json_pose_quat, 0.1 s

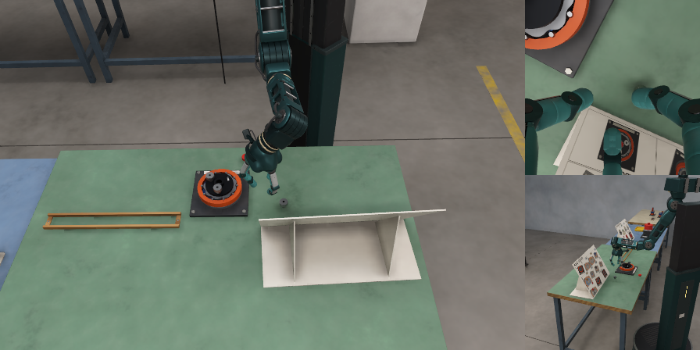R 364 303 917, 0 0 -100, -76 65 0, 43, tips 0 -30 152, 26 15 153, -26 15 152. Base. Camera 833 886 1859, -40 -50 -77, -75 66 -4
{"arm": {"position": [0.364, 0.303, 0.917], "rotation": [0.001, -0.418, 0.909, -0.002], "gripper": 0.043, "thumb": [0.000, -0.030, 0.152], "index": [0.026, 0.015, 0.153], "middle": [-0.026, 0.015, 0.152]}, "base": [0.000, 0.000, 0.000]}

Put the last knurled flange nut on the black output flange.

{"arm": {"position": [0.335, 0.329, 0.891], "rotation": [0.002, -0.544, 0.839, -0.002], "thumb": [0.000, -0.030, 0.153], "index": [0.026, 0.015, 0.152]}}
